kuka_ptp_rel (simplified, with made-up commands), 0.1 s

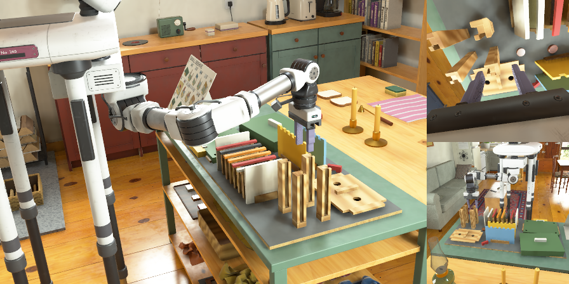R joints 68 96 -79 94 -83 100 -162, 737 -192 215, 1 1 -100, -15 99 1, 52. Torso joints 644. Base. Camera 236 -1453 807, 16 91 -39, 98 -21 -7

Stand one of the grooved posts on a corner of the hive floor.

PTP_REL {A1 0.02, A2 -0.09, A3 -0.11, A4 -0.31, A5 -0.14, A6 -0.07, A7 -0.36}
